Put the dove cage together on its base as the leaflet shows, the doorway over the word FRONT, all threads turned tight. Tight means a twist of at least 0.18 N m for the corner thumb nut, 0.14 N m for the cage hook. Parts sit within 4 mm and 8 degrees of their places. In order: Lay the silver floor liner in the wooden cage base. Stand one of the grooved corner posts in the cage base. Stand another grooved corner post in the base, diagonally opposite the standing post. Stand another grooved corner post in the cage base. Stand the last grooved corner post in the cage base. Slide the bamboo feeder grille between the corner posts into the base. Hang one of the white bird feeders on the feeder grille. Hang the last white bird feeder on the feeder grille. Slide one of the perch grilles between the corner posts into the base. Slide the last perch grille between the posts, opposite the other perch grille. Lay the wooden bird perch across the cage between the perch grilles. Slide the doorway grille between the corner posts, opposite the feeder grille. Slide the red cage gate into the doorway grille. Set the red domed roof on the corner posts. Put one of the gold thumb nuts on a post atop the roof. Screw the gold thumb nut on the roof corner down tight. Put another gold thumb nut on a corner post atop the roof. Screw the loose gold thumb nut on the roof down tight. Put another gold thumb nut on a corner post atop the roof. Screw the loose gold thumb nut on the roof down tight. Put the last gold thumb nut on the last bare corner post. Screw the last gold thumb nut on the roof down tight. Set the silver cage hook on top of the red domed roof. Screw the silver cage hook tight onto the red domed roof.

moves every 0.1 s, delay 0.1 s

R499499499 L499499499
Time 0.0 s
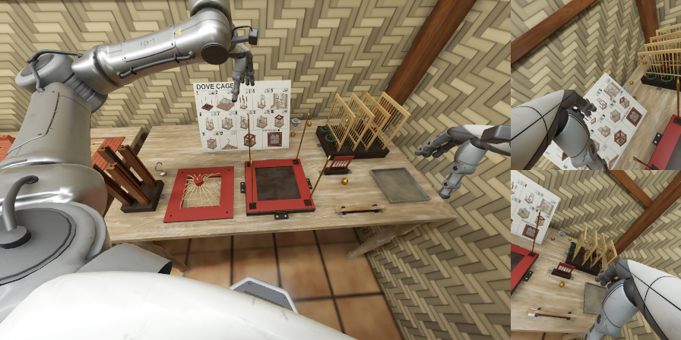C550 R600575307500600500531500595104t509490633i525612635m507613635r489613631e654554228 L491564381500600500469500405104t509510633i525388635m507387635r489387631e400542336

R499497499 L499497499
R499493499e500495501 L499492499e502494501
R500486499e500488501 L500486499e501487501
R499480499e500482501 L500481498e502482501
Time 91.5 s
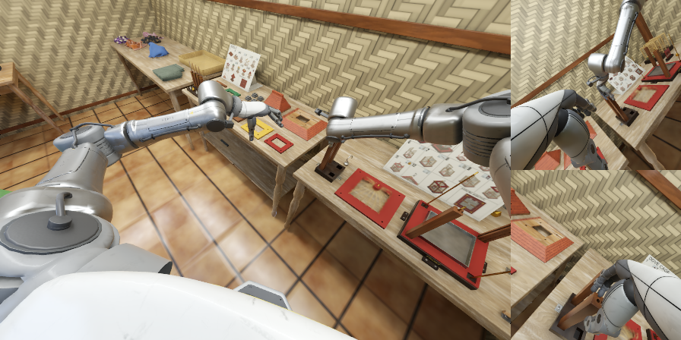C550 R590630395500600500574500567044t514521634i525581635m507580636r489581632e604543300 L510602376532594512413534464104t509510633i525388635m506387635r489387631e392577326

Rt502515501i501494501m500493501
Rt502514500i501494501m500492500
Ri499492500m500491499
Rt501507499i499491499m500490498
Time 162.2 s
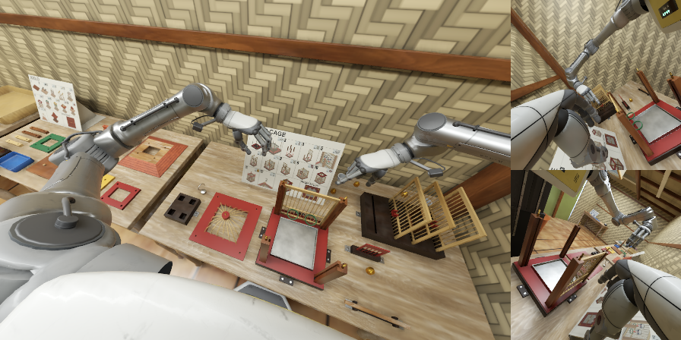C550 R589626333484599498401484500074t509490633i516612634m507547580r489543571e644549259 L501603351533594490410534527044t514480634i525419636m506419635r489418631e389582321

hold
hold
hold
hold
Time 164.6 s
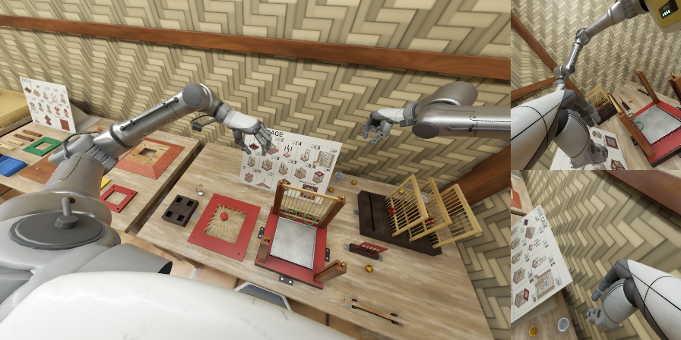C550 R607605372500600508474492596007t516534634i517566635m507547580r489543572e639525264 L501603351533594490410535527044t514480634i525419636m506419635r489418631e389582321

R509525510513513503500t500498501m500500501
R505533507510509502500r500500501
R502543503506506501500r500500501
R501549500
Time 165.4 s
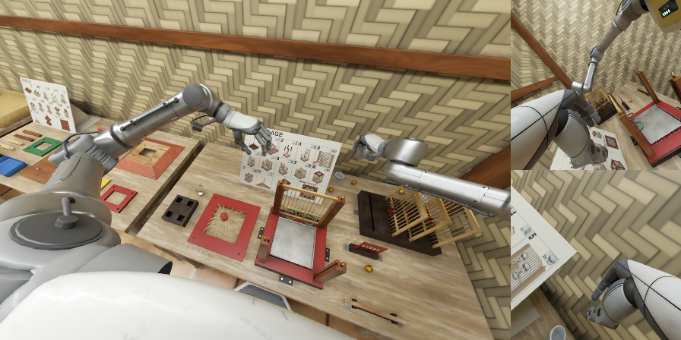C550 R610637379499596527497473596006t516534634i517566635m507547581r489543571e641569261 L500603351533594490410534527044t514480634i525419636m506419635r489418631e389582321

R499550498
R500546498
R500537498
R500527499
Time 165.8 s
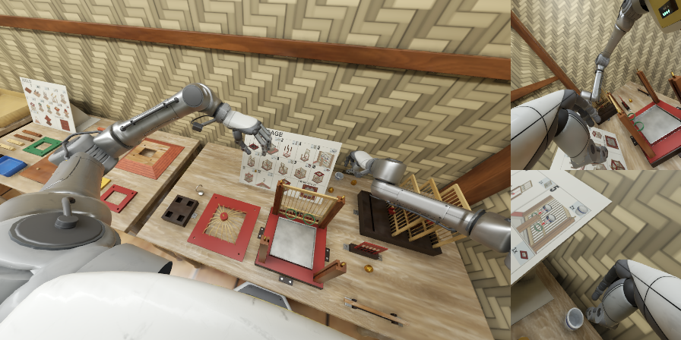C550 R610659379499596527497473596006t516534634i517566635m507547581r489543571e635587261 L500603351533594490410534527044t514480634i525419636m506419635r489418631e389582321

R499514499
R499504498
hold
R500499499
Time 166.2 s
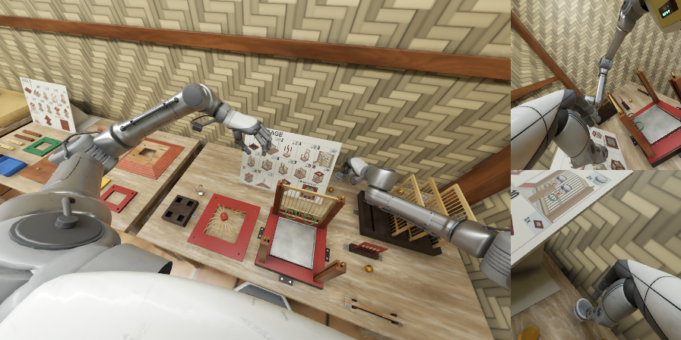C550 R610667378499596527497473596006t516534634i517566635m507547581r489543571e632594260 L500603351533594490410534527044t514480634i525419636m506419635r489418631e389582321

hold
hold
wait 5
R501498499
hold
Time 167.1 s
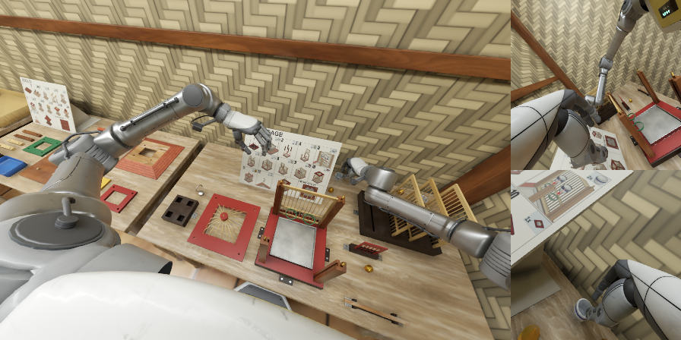C550 R610667378499596527497473596006t516534634i517566635m507547581r489543571e632594260 L500603351533594490410534527044t514480634i525419636m506419635r489418631e389582321

hold
hold
R500507499
R501515499
R500519499
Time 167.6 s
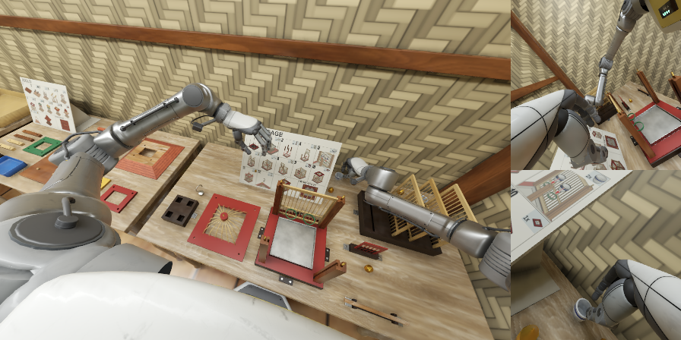C550 R611668379499596527497473596006t516534634i517566635m507547581r489543571e631595260 L500603351533594490410534527044t514480634i525419636m506419635r489418631e389582321

R500519498
R500516498
R499511498
R500506499
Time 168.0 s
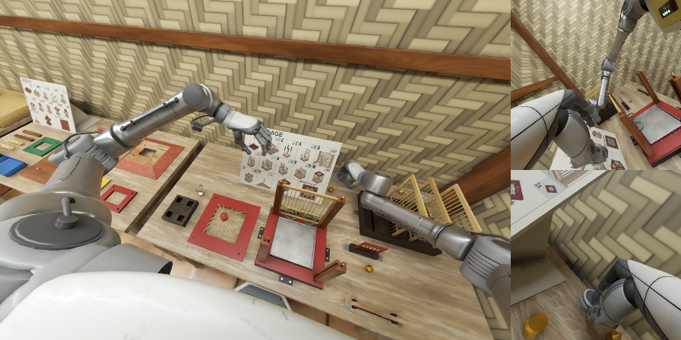C550 R611676378499596527497473596006t516534634i517566635m507547581r489543571e627601260 L500603351533594490410534527044t514480634i525419636m506419635r489418631e389582321

hold
hold
hold
Rt501504500i500498501
Rt501506500i500497501
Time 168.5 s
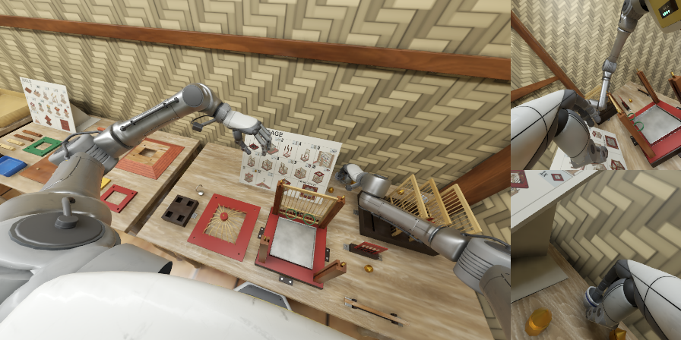C550 R611678379499596527497473596006t516534634i517566635m507547581r489543571e626603260 L500603351533594490410534527044t514480634i525419636m506419635r489418631e389582321

Ri500495500
Rt501505500i501493500
Rt501505500i501493500
Rt500501500
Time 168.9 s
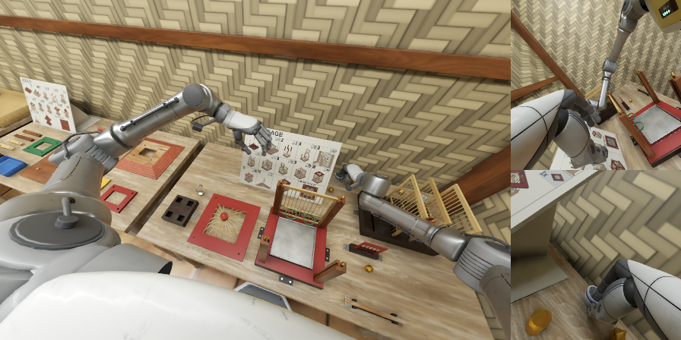C550 R611678379499596527497473596000t517540635i517561637m507547581r489543571e626603260 L500603351533594490410534527044t514480634i525419636m506419635r489418631e389582321

Rt501506498i501493497m500500499r500500499
Rt501511496i502489495m500500497r500500497
Rt502517494i503486494m500500496
Rt501515494r500500497
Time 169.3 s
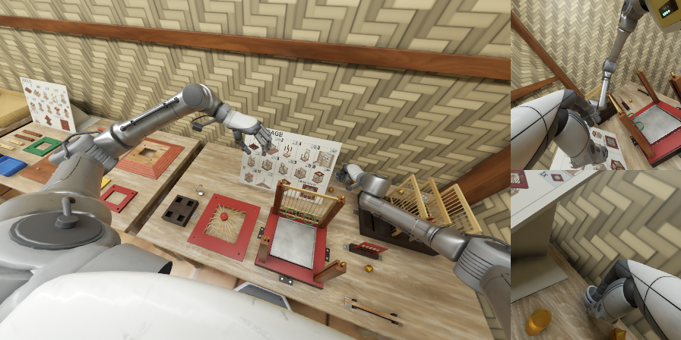C550 R611678379499596527497473596000t517541635i518559636m507547579r489544569e626603260 L500603351533594490410534527044t514480634i525419636m506419635r489418631e389582321

Rt502515495i502485495m500500497r500500497
Rt501514495i501485494m500500497r500500497
Rt501514495m500500497r500501497
Rt502515495m500500497r500501497
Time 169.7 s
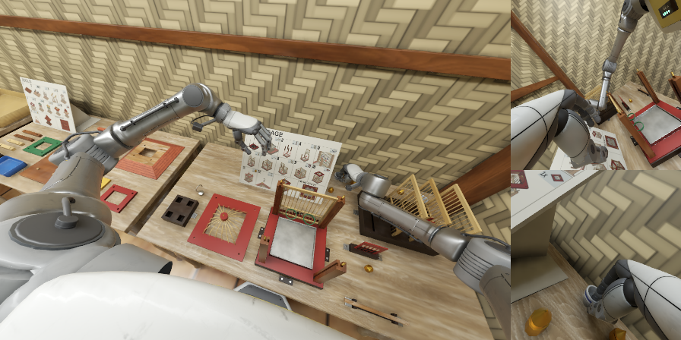C550 R611678379499596527497473596000t517542634i518559636m507547574r489544566e626603260 L500603351533594490410535527044t514480634i525419636m506419635r489418631e389582321

hold
Rt502515495m500500497r500501497
hold
Rt502515495m500500497r500501498
hold
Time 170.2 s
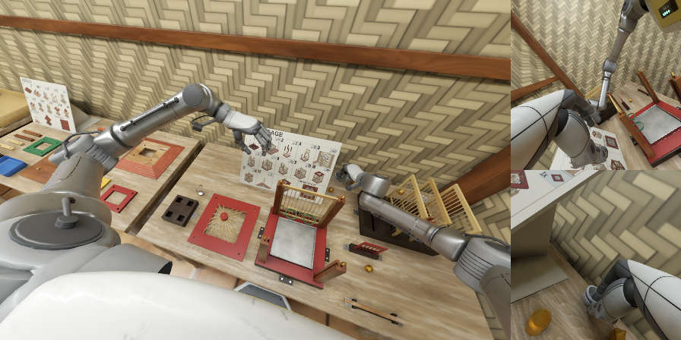C550 R611678379499596527497473596000t517542634i518559636m507547571r489545561e626603260 L500603351533594490410535527044t514480634i525419636m506419635r489418631e389582321

Rt502515495m500501498r500501499
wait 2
R500489499
R500478499
R502466498e517473502
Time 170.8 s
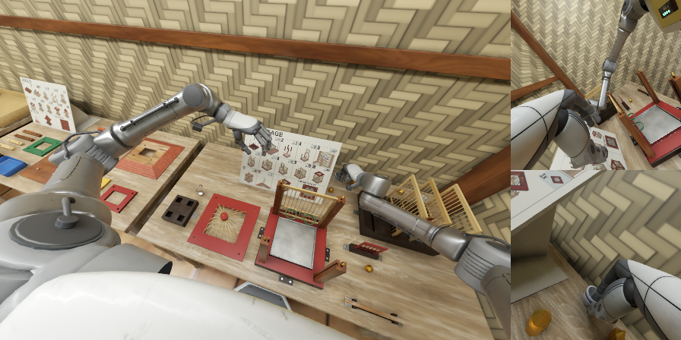C550 R611676378499596527497473596000t517542634i518558635m507548568r489546560e627601260 L500603351533594490410535527044t514480634i525419636m506419635r489418631e389582321

R506460496500500501500e521464501
R514457494
R522459492
R528460490
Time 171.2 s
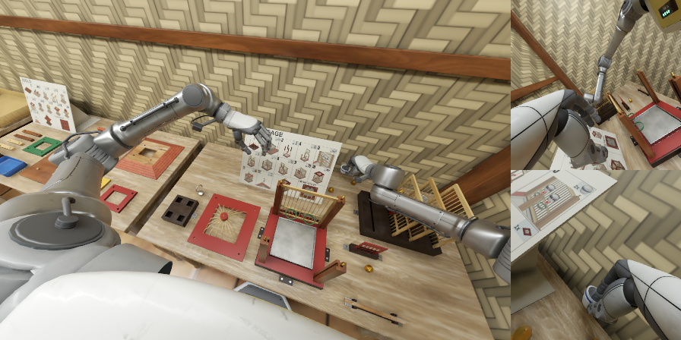C550 R614660377499596528497472596000t517542634i518558635m507548568r489546560e636588259 L500603351533594490410535527044t514480634i525419636m506419635r489418631e389582321

R530461489
R530461489
R530461489
R528463489
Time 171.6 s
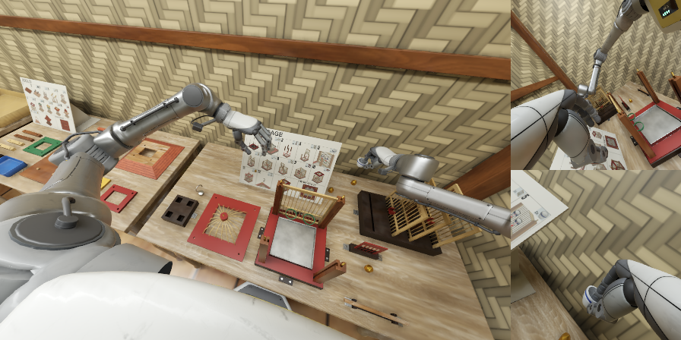C550 R628641373499596528497472596000t517542634i518558635m507548568r489546560e646567252 L500603351533594490410535527044t514480634i525419636m506419635r489418631e389582321

R525467490
R519475493
R514482495
R507490497
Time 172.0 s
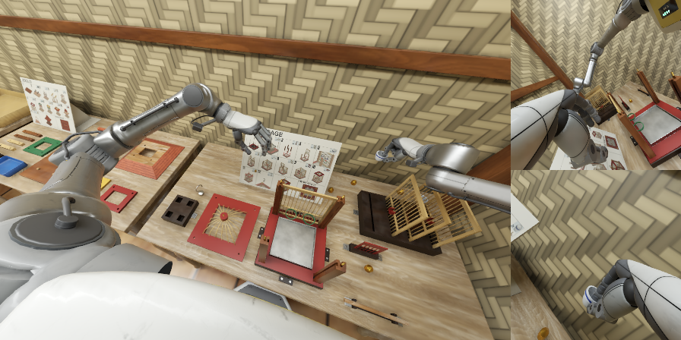C550 R637630370498596528497472596000t517542634i518558635m507548568r489546560e648557250 L500603351533594490410534527044t514480634i525419636m506419635r489418631e389582322

hold
hold
hold
hold
hold
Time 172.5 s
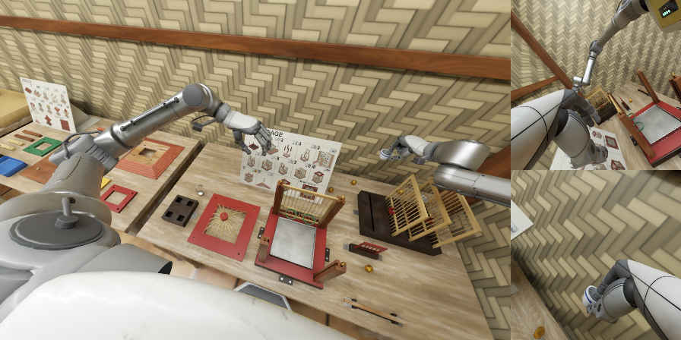C550 R639628369499596527497472596000t517542634i518558635m507548568r489546560e649554249 L500603351533594490410534527044t514480634i525419636m506419635r489418631e389582321

R498499498
Rt502516494i502487495m500501499
hold
hold
B498502500
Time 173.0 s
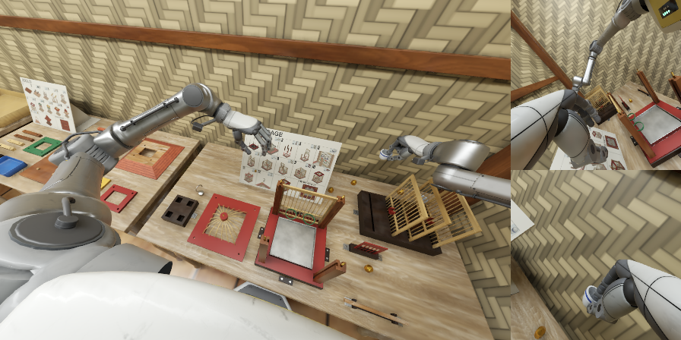C550 R639628369499596527497472596000t517542634i518559636m507549568r489546560e649554249 L500603351533594490410534527044t514480634i525419636m506419635r489418631e389582321

R499499499 B491506500
B480512499
B470519500
R495494495501500499500 B462524500
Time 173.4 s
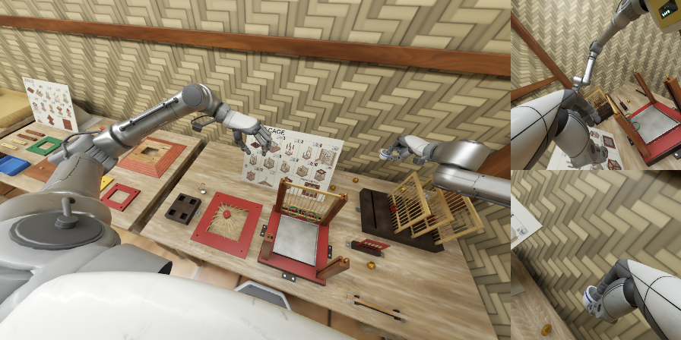C551 R638628368498596527497473596000t517542634i517559636m507549568r489546560e648554248 L500603350533594490410534527044t514480634i525419636m506419635r489418631e388582321

B455529500
B450532500
B447534500
B446534500
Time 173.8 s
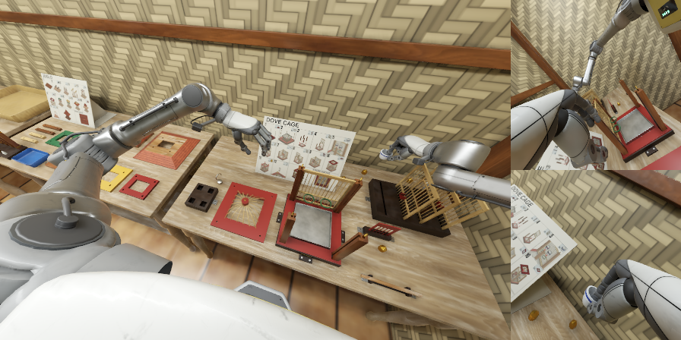C550 R639627369499596528497472596000t517542634i517559636m507549568r489546560e651554250 L500603351533594490410534527044t514480634i525419636m506419635r489418631e391582323

B447534500
B450532500
B456528500
B463524500
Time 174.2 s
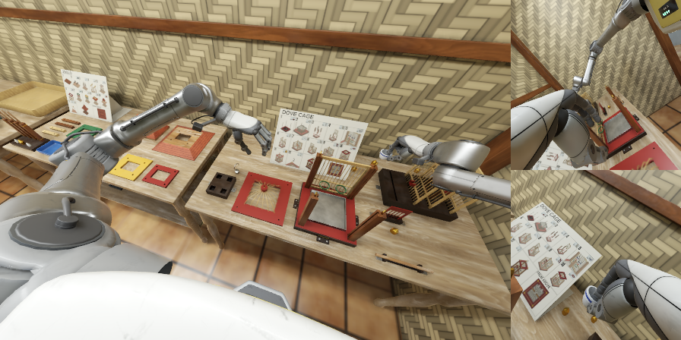C550 R639627369499596528497472596000t517542634i517559636m507549568r489546560e652554251 L501603351533594490410535527044t514480634i525419636m506419635r489418631e392582324

R502502501 B471518500
B480512500
hold
hold
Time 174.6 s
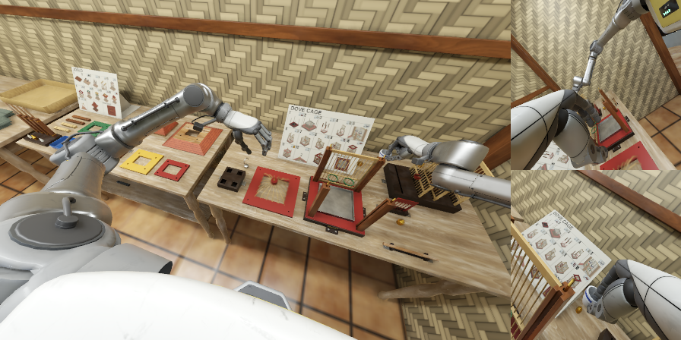C550 R640627370499596528497472596000t517542634i517559636m507549568r489546560e650555250 L501603352533594490410535527044t514480634i525419636m506419635r489418631e391582323

hold
hold
hold
hold
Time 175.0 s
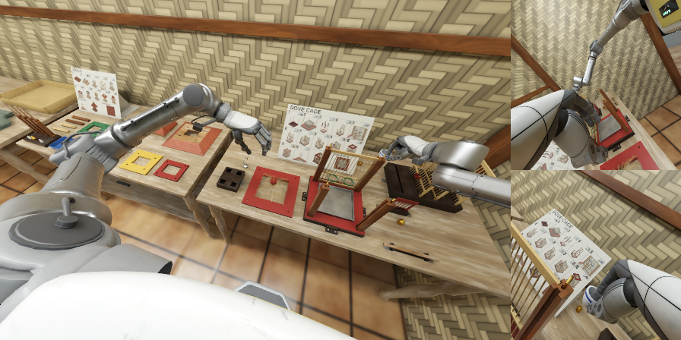C550 R639628369499596528497472596000t517542634i517559636m507549568r489546560e648554248 L500603351533594490410534527044t514480634i525419636m506419635r489418631e388582321

hold
hold
hold
hold
